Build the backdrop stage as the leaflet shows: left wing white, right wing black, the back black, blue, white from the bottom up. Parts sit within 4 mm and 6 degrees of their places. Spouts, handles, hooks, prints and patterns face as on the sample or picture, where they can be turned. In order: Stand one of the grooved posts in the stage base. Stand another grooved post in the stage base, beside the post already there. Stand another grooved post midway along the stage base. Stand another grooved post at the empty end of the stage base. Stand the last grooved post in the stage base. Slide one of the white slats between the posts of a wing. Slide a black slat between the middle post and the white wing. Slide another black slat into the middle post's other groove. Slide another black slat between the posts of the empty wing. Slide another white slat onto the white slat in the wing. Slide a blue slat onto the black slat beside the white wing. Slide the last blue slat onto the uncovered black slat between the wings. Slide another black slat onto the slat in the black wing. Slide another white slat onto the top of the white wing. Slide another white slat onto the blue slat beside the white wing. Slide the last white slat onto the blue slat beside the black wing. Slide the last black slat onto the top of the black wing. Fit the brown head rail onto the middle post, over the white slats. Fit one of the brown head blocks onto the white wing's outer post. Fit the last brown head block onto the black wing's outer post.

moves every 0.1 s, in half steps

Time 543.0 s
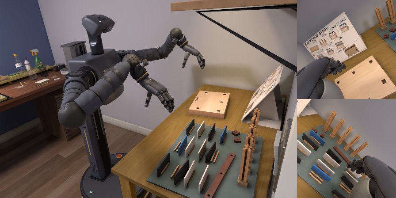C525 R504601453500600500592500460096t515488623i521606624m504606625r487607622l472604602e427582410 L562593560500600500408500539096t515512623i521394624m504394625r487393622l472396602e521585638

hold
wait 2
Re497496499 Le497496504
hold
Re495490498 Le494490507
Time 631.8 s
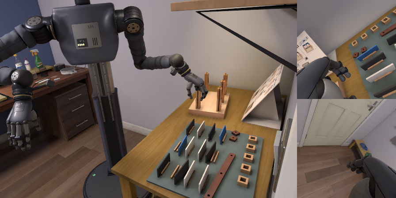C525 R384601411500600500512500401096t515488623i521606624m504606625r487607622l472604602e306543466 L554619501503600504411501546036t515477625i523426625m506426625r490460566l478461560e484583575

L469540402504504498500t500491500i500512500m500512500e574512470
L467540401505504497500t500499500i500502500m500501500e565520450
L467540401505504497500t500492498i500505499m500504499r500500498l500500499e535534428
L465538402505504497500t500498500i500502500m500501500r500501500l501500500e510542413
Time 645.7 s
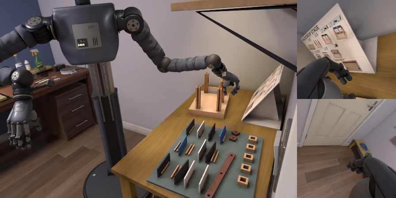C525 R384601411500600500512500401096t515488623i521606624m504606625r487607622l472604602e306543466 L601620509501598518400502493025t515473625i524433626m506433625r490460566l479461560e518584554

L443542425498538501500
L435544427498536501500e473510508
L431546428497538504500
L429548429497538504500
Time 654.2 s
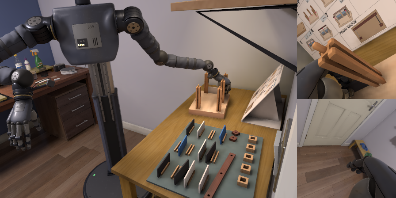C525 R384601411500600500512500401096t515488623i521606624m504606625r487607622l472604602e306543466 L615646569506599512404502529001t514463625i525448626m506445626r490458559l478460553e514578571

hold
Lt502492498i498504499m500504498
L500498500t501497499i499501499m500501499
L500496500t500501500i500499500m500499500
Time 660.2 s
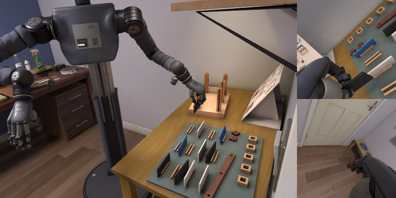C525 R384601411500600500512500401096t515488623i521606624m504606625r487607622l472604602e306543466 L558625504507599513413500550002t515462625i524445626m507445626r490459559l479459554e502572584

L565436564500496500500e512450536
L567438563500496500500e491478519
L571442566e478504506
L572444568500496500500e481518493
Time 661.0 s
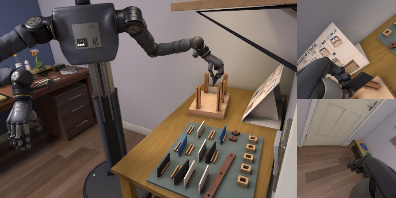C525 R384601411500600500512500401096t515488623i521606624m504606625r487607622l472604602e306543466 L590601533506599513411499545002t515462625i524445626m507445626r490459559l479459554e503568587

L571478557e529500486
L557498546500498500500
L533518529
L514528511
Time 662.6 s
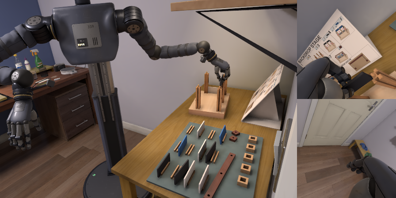C525 R384601411500600500512500401096t515488623i521606624m504606625r487607622l472604602e306543466 L601610540509598517410501543002t515462625i524445626m507445626r490459559l479459554e506571583

L502510504491500504500
hold
hold
hold
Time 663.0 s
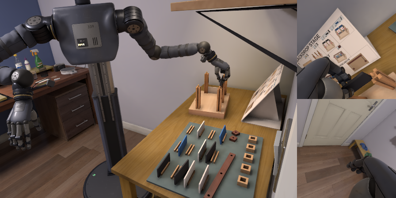C525 R384601411500600500512500401096t515488623i521606624m504606625r487607622l472604602e306543466 L601611540508599514410501543002t515462625i524445626m507445626r490459559l479459554e506571583

L500516500
L501536502
L501554502
L501564502
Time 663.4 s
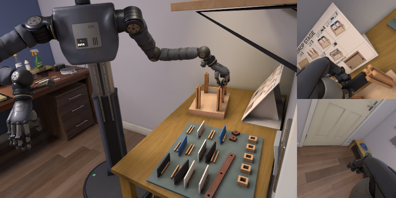C525 R384601411500600500512500401096t515488623i521606624m504606625r487607622l472604602e306543466 L601620541508599514410501543002t515462625i524445626m507445626r490459559l479459554e505573581

L500568500
L500568500498498501500
L500568500
L500566500
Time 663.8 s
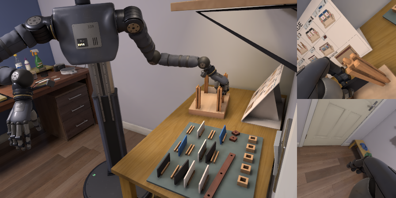C525 R384601411500600500512500401096t515488623i521606624m504606625r487607622l472604602e306543466 L601635541507599513409501542002t515462625i524445626m507445626r490459559l479459554e503577577

L500560500m499504498
L500552500
L500538500
L499524498
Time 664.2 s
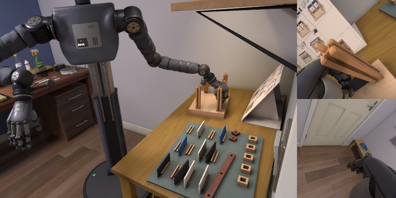C525 R384601411500600500512500401096t515488623i521606624m504606625r487607622l472604602e306543466 L601645541507599513409501542002t515462625i524445626m506445626r490459559l479459554e504580573

L500510500
hold
hold
L500498500t501495498i500502499m500502498
L500496500t500498500i500501500m500501500
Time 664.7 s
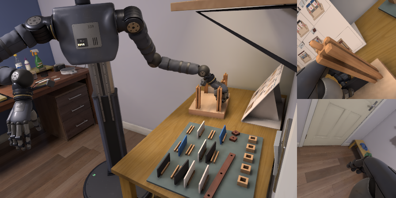C525 R384601411500600500512500401096t515488623i521606624m504606625r487607622l472604602e306543466 L601646541507599513409501542002t515462625i524445626m506445625r490459559l479459554e504580573

L500496500t500501500i500499500m500499500
L500492500t500502500i500498500m500498500
L500478500t500503500i500497500m500497500
L500458500t500504500i500495500m500496500
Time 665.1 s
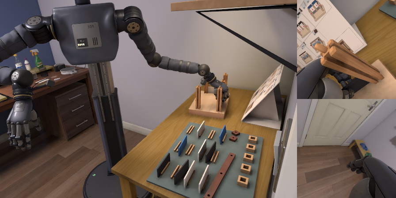C525 R384601411500600500512500401096t515488623i521606624m504606625r487607622l472604602e306543466 L601643541507599513409501542006t515464625i524443626m506443625r490459559l479459554e503580573

L500430500m500496500r500500502l500500502
L500406500m500498500r500500503l500500503
L500394500r500500504l500500503
L500392500500500500500
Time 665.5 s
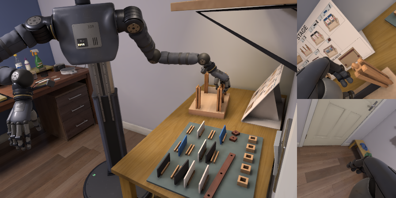C525 R384601411500600500512500401096t515488623i521606624m504606625r487607622l472604602e306543466 L601625541508599513409501542013t515467625i524439626m506439626r490459562l478460556e504575579

L499398498r500500502l500500502
L496410491r500500502
L487436468500502500500
L477466442500504500500r500500502l500501501
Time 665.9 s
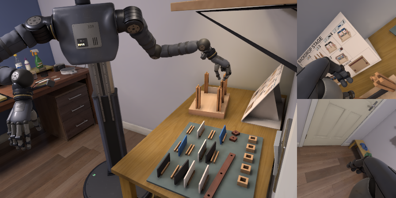C525 R384601411500600500512500401096t515488623i521606624m504606625r487607622l472604602e306543466 L600606538508599513409502542013t515468625i524439626m506439626r490459564l478460558e507570583

L469496420501504502500r500501501
L463518407501506502500r500501501
L460532404500506500500l501500501
L460536404500506500500l501500501
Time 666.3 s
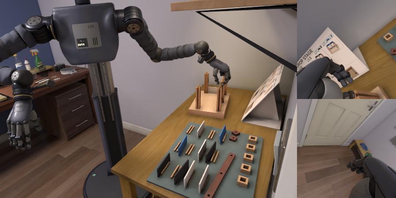C525 R384601411500600500512500401096t515488623i521606624m504606625r487607622l472604602e306543466 L592608519508599513411501546013t515468625i524439626m506439626r490460566l478461559e508575577

L460536404
L460536404500504500500
L460538404498506501500
L460538404498506501500
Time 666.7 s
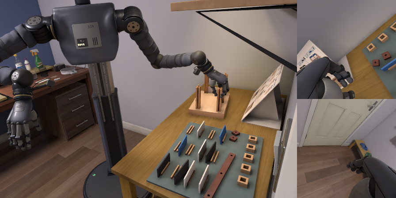C525 R384601411500600500512500401096t515488623i521606624m504606625r487607622l472604602e306543466 L583616498508599513413501549013t515468625i524439626m506439626r490460566l479461560e509582566

L462538405500506500500
L462538405500506500500
L460538406501506502500
L460538406501506502500
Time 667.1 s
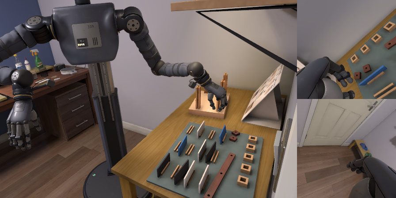C525 R384601411500600500512500401096t515488623i521606624m504606625r487607622l472604602e306543466 L575625477509599513415500553013t515468625i524439626m506439626r490460566l479461560e509589552

L460538406498506501500
L460538404498506501500
L460538404500506500500
L460538406500506500500
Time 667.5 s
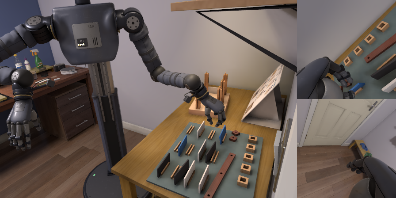C525 R384601411500600500512500401096t515488623i521606624m504606625r487607622l472604602e306543466 L566633456509599513417500556013t515468625i524439626m506439626r490460566l479461560e507593537

L462538410498506501500
L465536417498506501500e493506437
L473530438e496502453
L484522461
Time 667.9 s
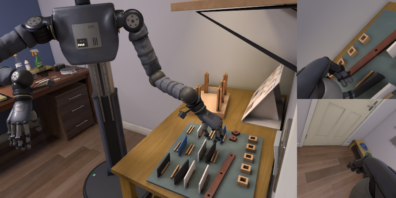C525 R384601411500600500512500401096t515488623i521606624m504606625r487607622l472604602e306543466 L559641439509599512420500559013t515468625i524439626m506439626r490460566l479461560e505595523

L492512482
hold
hold
hold
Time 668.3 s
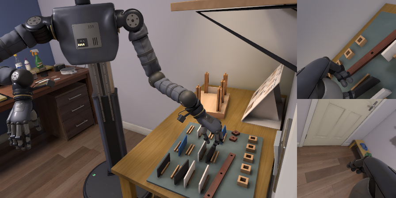C525 R384601411500600500512500401096t515488623i521606624m504606625r487607622l472604602e306543466 L558642436509599512420500559013t515468625i524439626m506439626r490460566l479461560e505595521

hold
L500512500500502500500
L500526500
L500538500
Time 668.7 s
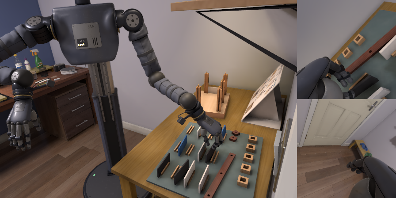C525 R384601411500600500512500401096t515488623i521606624m504606625r487607622l472604602e306543466 L558646436509599512420500560013t515468625i524439626m506439626r490460566l479461560e505595521

L500542500
L498536501
L500524500
L500510500
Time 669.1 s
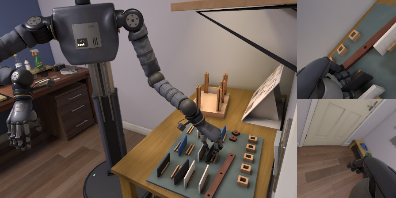C525 R384601411500600500512500401096t515488623i521606624m504606625r487607622l472604602e306543466 L558653436509599512420500560013t515468625i524439626m506439626r490460566l479461560e504595520

hold
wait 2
Lt500493500i500507500m500506500
hold
Lt500493499i500508499m500506499
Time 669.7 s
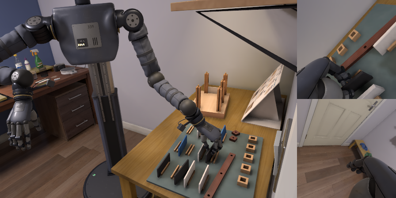C525 R384601411500600500512500401096t515488623i521606624m504606625r487607622l472604602e306543466 L557653436509599512420500560005t515463625i524444626m506443626r490460566l479461560e504595520

Lt500495499i500506499m500506499
Lt501493498i499504499m500502499
Lt501490497m500503498r500500497l500500498
L500490500m500502498
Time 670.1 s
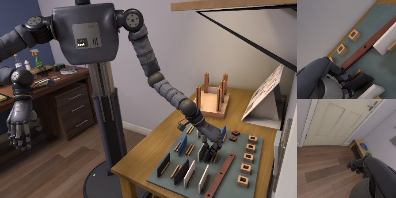C525 R384601411500600500512500401096t515488623i521606624m504606625r487607622l472604602e306543466 L557653436509599512420500560002t514462625i524446626m506445626r490460565l479461559e504595520

L500472500i499503498r500500497l500500497
L503460505i499504498r500500497
L505458515m500504498r500500497l501500498
L505464524500496500500t501492498l501499498
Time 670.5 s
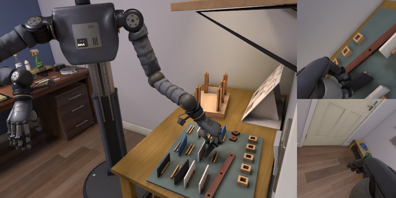C525 R384601411500600500512500401096t515488623i521606624m504606625r487607622l472604602e306543466 L558645438509599512420500560002t514462625i524445626m506444625r490460561l479460556e504595522

L506476526500486500500
L507478534500476500500r500499499l500499498
L511474548502468499500
L515468561502464499500
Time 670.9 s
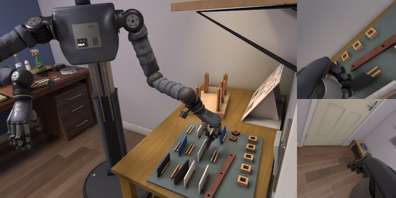C525 R384601411500600500512500401096t515488623i521606624m504606625r487607622l472604602e306543466 L560640446507599513411500546002t514462625i524445626m507444625r490459560l479459554e502596525

L516466568500462500500t502492498r499499499
L518466571500462500500
L517468569501464502500
L516468568501464502500e503498521
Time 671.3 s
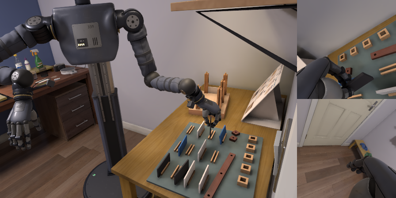C525 R384601411500600500512500401096t515488623i521606624m504606625r487607622l472604602e306543466 L563632461503599514402500520002t515462625i524445626m507444625r490459559l479459554e498597529

L517466569502462499500e515496526
L517466569502462499500e515496524
L517466569503464501500e508498516
L517466569501464502500e501498511
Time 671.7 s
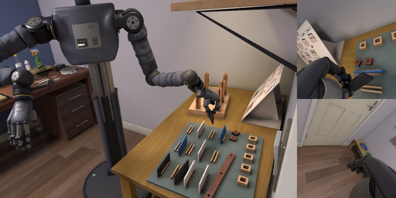C525 R384601411500600500512500401096t515488623i521606624m504606625r487607622l472604602e306543466 L567625476499599515400500492002t515462625i524445626m507444625r490459559l479459554e500596534

L517468569500464500500
L515468570502464499500
L516466572502464499500e495502494
L518466571502462499500
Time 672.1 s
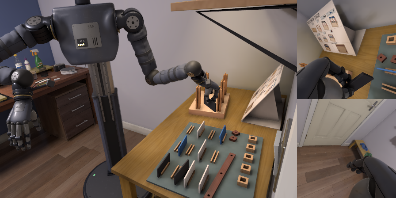C525 R384601411500600500512500401096t515488623i521606624m504606625r487607622l472604602e306543466 L570618491495599514406500465002t515462625i524445626m507444625r490459559l479459554e499596535

L517468569501462502500
L517468569501464502500
L518468571502464499500e509498491
L518468571502464499500e508500479
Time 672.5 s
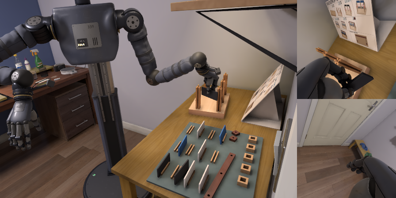C525 R384601411500600500512500401096t515488623i521606624m504606625r487607622l472604602e306543466 L574611507491599512420500441002t515462625i524445626m507444625r490459559l479459554e501596533

L518468571500464500500e505502464
L517468569500462500500e508500456
L517470569502462499500e515496456
L516474563503464501500e519492456
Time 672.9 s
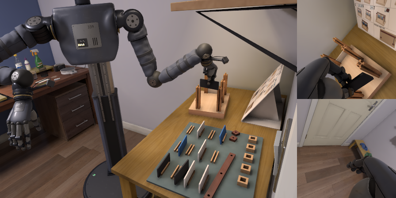C525 R384601411500600500512500401096t515488623i521606624m504606625r487607622l472604602e306543466 L578604522488599508439500420002t515462625i524445626m507444625r490459559l479459554e503596525

L512482550503468501500e519490456
L509488538502476499500e514492460
L510494535502484499500e510494469
L506504528502492499500e500496471
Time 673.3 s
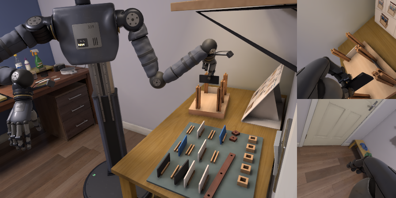C525 R384601411500600500512500401096t515488623i521606624m504606625r487607622l472604602e306543466 L580601532487599507456500410002t515462625i524445626m507444625r490459559l479459554e506594516

L503518516e488498470
L501522506500498500500e486500475
L501512502e494500487
hold
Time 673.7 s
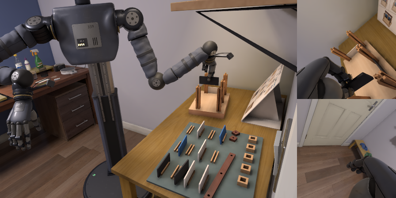C525 R384601411500600500512500401096t515488623i521606624m504606625r487607622l472604602e306543466 L580604534486599506457500410002t515462625i524445626m507444625r490459559l479459554e505594511

hold
hold
L501508497505492506500e508492479
L504518494508486512500e516486459
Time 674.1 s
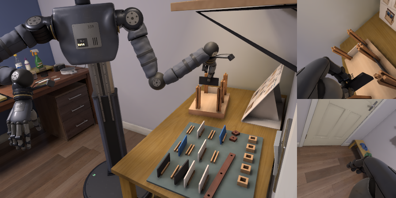C525 R384601411500600500512500401096t515488623i521606624m504606625r487607622l472604602e306543466 L580606534483598508461501408002t515462625i524445626m507444625r490459559l479459554e505593510

L504522494506488508500e510488464
L503520496e500494476
L504512498500500500500e498494481
L504504500e500494482
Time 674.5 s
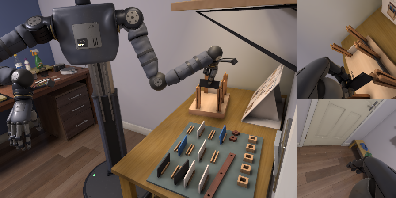C525 R384601411500600500512500401096t515488623i521606624m504606625r487607622l472604602e306543466 L581609533480598509464501407002t515462625i524445626m507444625r490459559l479459554e506591503

L501506502497500495500
L496512500495500489500
L496510500496500491500
hold
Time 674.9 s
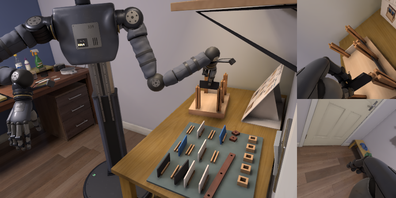C525 R384601411500600500512500401096t515488623i521606624m504606625r487607622l472604602e306543466 L581611533486599506464501407002t515462625i524445626m507444625r490459559l479459554e503592502

hold
Lt501491497i499503499m499503499
L500502500
L498516501497500499500
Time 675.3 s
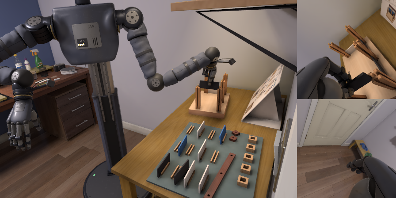C525 R384601411500600500512500401096t515488623i521606624m504606625r487607622l472604602e306543466 L581611533486599506464501407002t515461625i524445626m506444626r490459559l479459554e503592502

L496536502496500495500
L499552503496502495500
L499562503
L498568501
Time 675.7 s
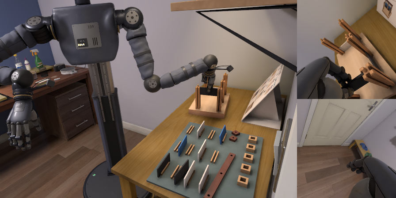C525 R384601411500600500512500401096t515488623i521606624m504606625r487607622l472604602e306543466 L581623533488599504463499407002t515461625i524445626m506444626r490459559l479459554e499593503

L500568500
L500568500499502498500
L500566500
L500560500500502500500
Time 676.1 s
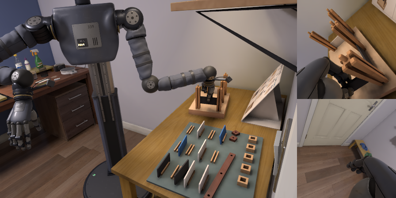C525 R384601411500600500512500401096t515488623i521606624m504606625r487607622l472604602e306543466 L581638533488599504462499407002t515461625i524445626m506444626r490459559l479459554e496594505

L500552500
L500538500
L500524500
L500510500
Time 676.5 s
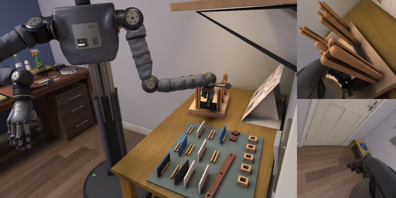C525 R384601411500600500512500401096t515488623i521606624m504606625r487607622l472604602e306543466 L581646533488599504462499408002t515461625i524445626m506444626r490459559l479459554e495595506

hold
L500500500
hold
Lt501494498
L500498500t500498500i500501500m500501500
L500496500t500501500i500499500m500499500
